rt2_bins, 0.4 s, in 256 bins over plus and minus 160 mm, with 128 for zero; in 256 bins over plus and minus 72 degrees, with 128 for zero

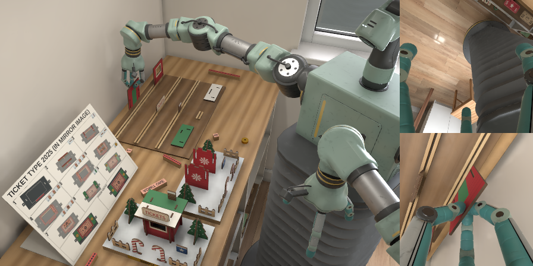R 212 -854 149, 7 -11 -99, 50 -86 13, 0, tips 0 -9 145, 5 4 145, -4 4 146. L 310 89 317, 0 0 -100, 0 -100 0, 142, tips 0 82 147, 71 -41 147, -71 -41 147. Base. Camera 847 305 1053, -48 -56 -67, -76 65 0

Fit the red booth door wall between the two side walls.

0 128 128 176 128 128 128 171 128 128 128 128 128 128 128 128 128 128 128 128 128 128 128 0 128 128 128 128 128 128 128 128 128 128 128 128
